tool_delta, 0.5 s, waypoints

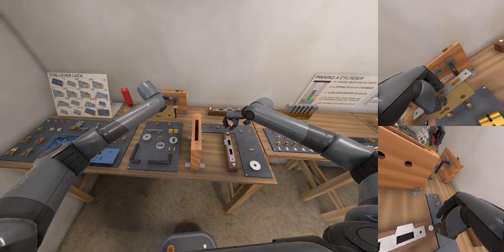R 231 520 507, 0 100 0, -66 0 75, 11, tips 17 33 124, 25 61 124, 6 61 125, -13 40 67. L -159 457 598, 0 100 10, 4 10 -99, 8, tips 16 -35 122, 25 -60 124, 6 -60 124, -13 -42 57. Base. Camera 614, 0 71 70, 100 0 0

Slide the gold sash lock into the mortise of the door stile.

R500499500500500500501t500500500i500500500m500500500r500500499 L577571418500494433492t507460476i498524489m500523487r500500500 B500500500
